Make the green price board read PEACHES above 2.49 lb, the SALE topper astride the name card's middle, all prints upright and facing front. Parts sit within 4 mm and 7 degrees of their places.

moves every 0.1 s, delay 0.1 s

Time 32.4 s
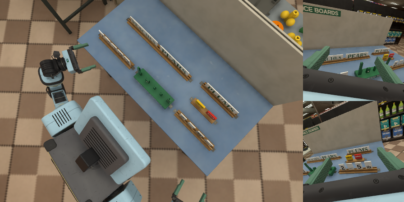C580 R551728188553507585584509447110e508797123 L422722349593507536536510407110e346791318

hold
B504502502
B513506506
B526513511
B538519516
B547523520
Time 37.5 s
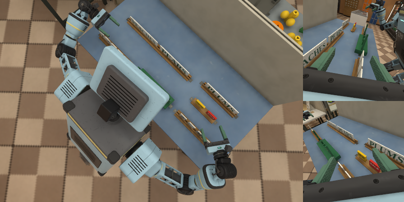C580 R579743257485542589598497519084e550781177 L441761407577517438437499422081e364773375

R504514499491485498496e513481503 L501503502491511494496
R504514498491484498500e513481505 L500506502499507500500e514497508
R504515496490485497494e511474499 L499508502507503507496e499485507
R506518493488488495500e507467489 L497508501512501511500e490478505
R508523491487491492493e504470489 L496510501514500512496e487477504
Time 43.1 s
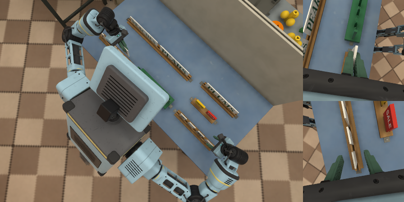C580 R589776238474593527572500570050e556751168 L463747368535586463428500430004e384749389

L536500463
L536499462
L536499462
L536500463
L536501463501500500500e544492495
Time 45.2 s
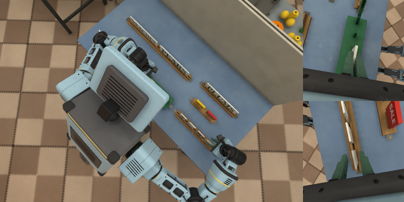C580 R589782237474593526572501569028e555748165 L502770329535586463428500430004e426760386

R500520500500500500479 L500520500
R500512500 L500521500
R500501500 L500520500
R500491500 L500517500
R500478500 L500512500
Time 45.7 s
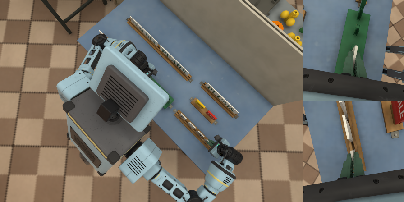C580 R589789237474593527573501569004e553746164 L502780329535586463428500430004e423766385

R500464500
R500456500
R501453500 L500500500
R501455500
R500463500e510496514
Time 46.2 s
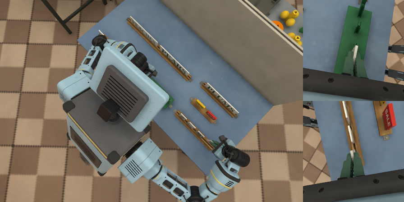C580 R589770237474593527573500568004e557750169 L502784329535586464428500430004e422767385

R499474500500499499500e505486505
R500486500e502488501 L500500500500500499500
R500496500500500500500
hold
R500500500
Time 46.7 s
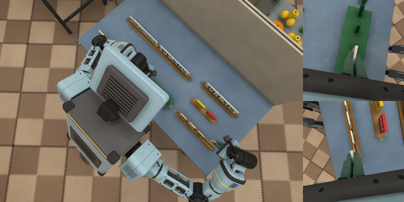C580 R589758237475593527572500569004e560747172 L502784329536586464428500430004e422768385

R500498500
R500491501e500492499 L500501500
R499483502e502484501 L500502500
R495478504e502482501 L500503500500500500523
R486476514e504484505
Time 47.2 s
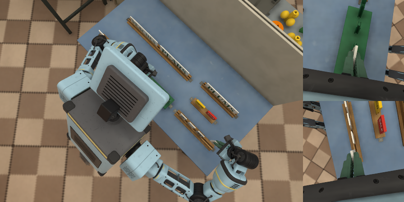C580 R589754237474593527572500569004e560743173 L502784328536586463428500430004e422768385

R475476526e507487511
R467485534e508493514
R463496537 L499497501500500500504
R462500538 L500485501
R463500538 L500472501500500500508
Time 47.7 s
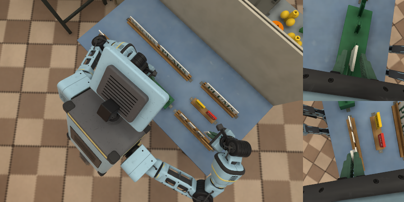C580 R575745251475593526572500569004e564738179 L502784329536586463428500430031e422768385

R463500539 L498460503
R462500539 L492457508500500500504
R462500539 L481467520
R462500539e509495535 L470480531500500500503
R462500539 L464491537499500500500
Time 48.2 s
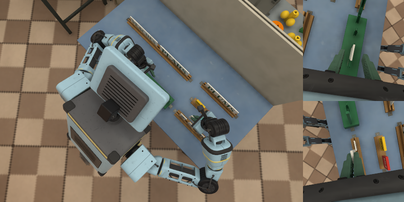C580 R555745273474593527573500569004e570738195 L498765333536586464428501430043e422758388

R463500538 L463499538499500500503
R463501538500499501500 L463503538499500500500
R463499538 L464503538499500499500
R463500538 L464507538
R464501537e495490544 L464511537499500500500
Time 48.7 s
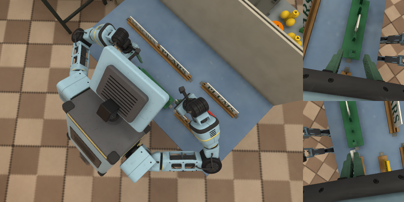C580 R534745294474593526572501570004e573735219 L477764354537585462429500430049e393757389

R469504533 L464515536499500500500
R475510525 L465517536499500500500
R486519514 L466518535499500500500
R495526505 L469517532
R500528501 L475513525500500499500
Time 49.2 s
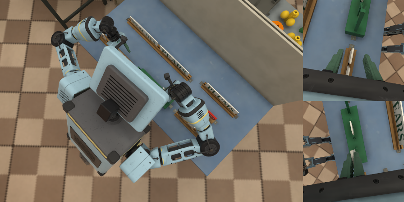C580 R519748309474593526572501570004e570734237 L459771372538584461428500430049e366752382

R501528500 L483509517
R500526500 L492505509
R500522499
R500512499 L500500500
hold
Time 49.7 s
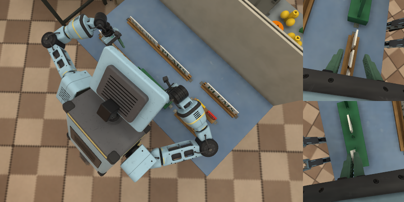C580 R519764310473593527572501570004e571743235 L450776382539583461428500430049e358748379

hold
hold
R503503499501500499500 L500508500500500501489
R504506497501501499500 L499516500499500501479
R503509497 L499521499
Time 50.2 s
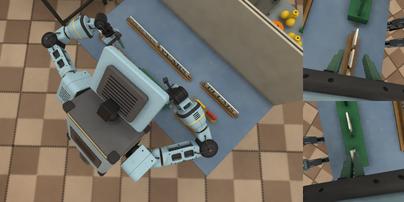C580 R519766309474593527572499569004e571743234 L450778382538584461428500430039e358748379

R501512499 L500523500500500500489
R500513500 L500523500
R500514500 L500520500500500500479
R500517500 L499512500
R500520500 L500502500
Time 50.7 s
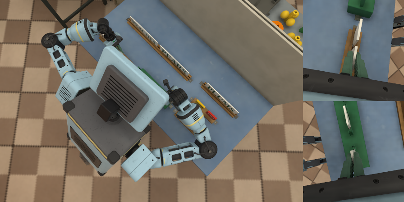C580 R520773309475593528573499569004e571747232 L450789382538583460428499430004e357749378

R500521501 L500491500
R500520501 L500479500
R500516500e500505496 L500464500
R500512500 L500455500e507494505
R500506500 L500453501
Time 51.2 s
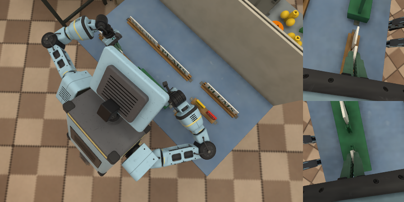C580 R520783309475593528572499569004e571752230 L450778382538584460428499430004e358748378

L501455501
L501464501
L501474501
L501486501
L501496500
